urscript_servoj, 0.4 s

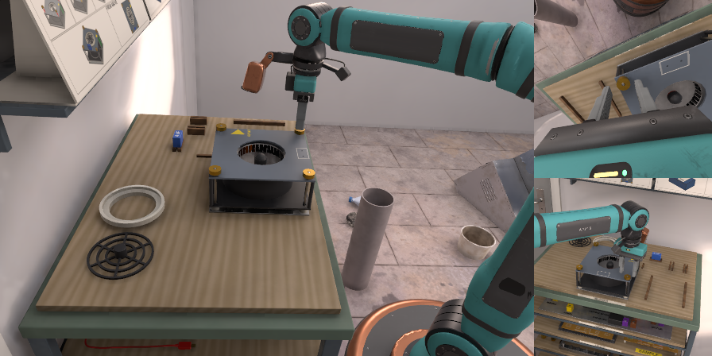R joints 34 -7 102 0 86 -32, 489 -293 146, 0 0 -100, 4 100 0, 41. Camera 528 585 560, 3 -83 -56, -99 -8 7
servoj([0.6004, -0.1302, 1.7734, 0.0013, 1.4998, -0.5591])
rq_move(160)

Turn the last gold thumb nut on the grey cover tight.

servoj([0.6000, -0.1342, 1.7871, 0.0022, 1.4825, -0.5588])
rq_move(159)
